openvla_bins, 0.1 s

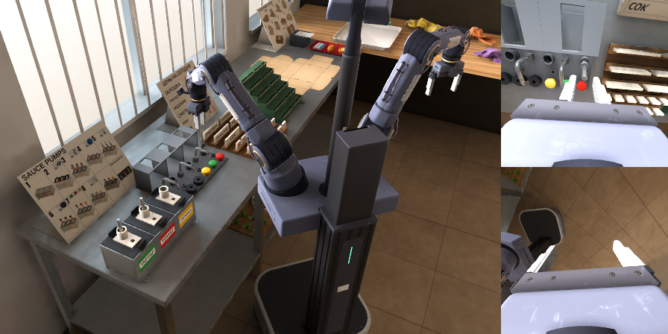R 772 -312 1784, 0 79 62, 95 -19 24, 110. L -222 -191 1956, -1 79 62, 45 -55 70, 32. Base. Camera 1232, 0 -79 -62

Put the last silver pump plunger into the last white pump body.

128 128 128 128 128 128 255 128 129 129 128 128 128 74 128 128 128
